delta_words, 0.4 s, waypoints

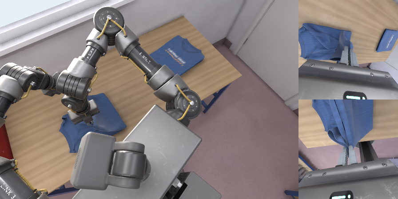R -285 744 224, -7 99 -15, 83 14 54, 6. L -409 744 398, 27 92 27, 79 -37 49, 4. Base. Camera 1021, -2 91 41, 100 2 0

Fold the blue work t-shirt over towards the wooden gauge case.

R right 15 away 17 cw 3 open 1 L right 26 away 25 cw 4 close 4 B500500528
